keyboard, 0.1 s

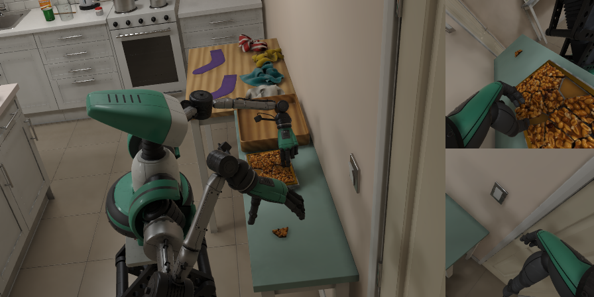R 29 808 919, 3 100 0, 98 -3 17, 96, tips 15 -12 123, 21 106 124, 4 106 125, -13 107 122, -28 104 102. L 112 1170 1649, 1 100 -3, -4 3 100, 32, tips 16 -22 125, 24 -69 126, 7 -69 125, -10 -41 62, -21 -39 56. Base. Camera 1229, -7 54 84, 99 12 0

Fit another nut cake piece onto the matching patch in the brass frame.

L> f1 w1 e1 x15
